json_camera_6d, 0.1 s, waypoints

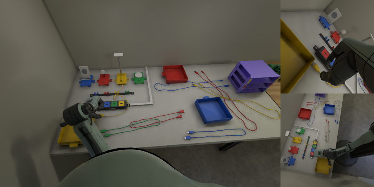R -236 110 753, 23 53 82, -23 -79 58, 12, tips 20 34 148, 21 78 150, 8 53 89, -13 49 80. Base. Head -17 51. Camera 720, 0 -62 -78
{"arm": {"position": [-0.236, 0.110, 0.753], "rotation": [-0.947, 0.315, 0.056, -0.227, -0.785, 0.576], "gripper": 0.012, "thumb": [0.020, 0.034, 0.148], "index": [0.021, 0.078, 0.150], "middle": [0.008, 0.053, 0.089], "ring": [-0.013, 0.049, 0.080]}, "base": [0.000, 0.000, 0.000], "head": [-0.298, 0.899]}

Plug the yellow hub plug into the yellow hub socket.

{"arm": {"position": [-0.236, 0.109, 0.755], "rotation": [-0.933, 0.345, 0.099, -0.230, -0.786, 0.574], "gripper": 0.012, "thumb": [0.020, 0.034, 0.148], "index": [0.021, 0.078, 0.150], "middle": [0.008, 0.052, 0.089], "ring": [-0.013, 0.049, 0.080]}, "base": [0.001, 0.000, 0.000], "head": [-0.295, 0.898]}
